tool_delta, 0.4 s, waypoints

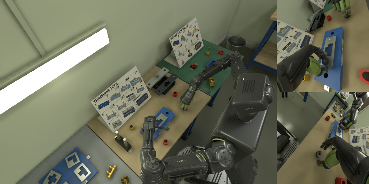R 294 1101 685, 1 100 0, -68 1 -74, 46, tips 15 16 124, 24 77 126, 6 78 125, -10 40 66, -21 39 60. L 33 1086 521, 0 100 0, -13 0 -99, 36, tips 15 -22 124, 24 -72 126, 6 -72 125, -10 -40 66, -21 -39 60. Base. Camera 1143, -5 79 60, 100 6 0

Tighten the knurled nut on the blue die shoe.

R500500500500500500499t500500500i500500500m500500500r500500500l500500501 L502501500500500458501t500500500i500500500m500499500r500500500l500500500 B500500500
